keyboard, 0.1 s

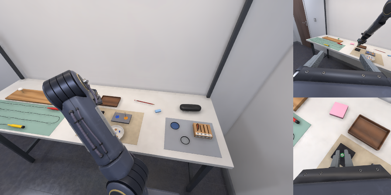R -360 619 605, -26 86 44, 87 1 50, 13. L -411 405 -52, -33 13 94, 94 1 33, 110. Camera 1509, 0 66 75, 100 0 0

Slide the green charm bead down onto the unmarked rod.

R> f1 x6
